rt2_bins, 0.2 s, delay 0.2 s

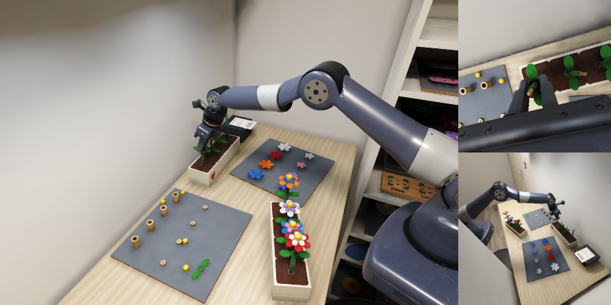R 791 140 157, 35 14 -93, 37 -93 1, 20. Base. Camera 86 654 733, 60 -56 -57, -68 -73 -1

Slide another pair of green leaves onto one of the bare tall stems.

0 128 128 128 128 128 128 231 128 128 128
